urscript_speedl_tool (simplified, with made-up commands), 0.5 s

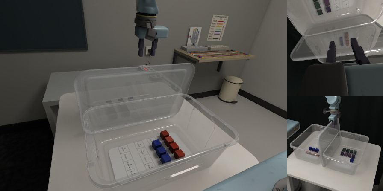R 3 125 527, -5 99 11, 92 0 38, 36. Base. Camera 441, 3 49 87, 100 -6 0

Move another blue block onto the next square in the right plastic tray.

speedl(in_tool([-0.208, -0.004, 0.027, 0.00, -0.09, -0.01]), a=5)
rq_move(128)
set_base([0.000, 0.000, 0.000])
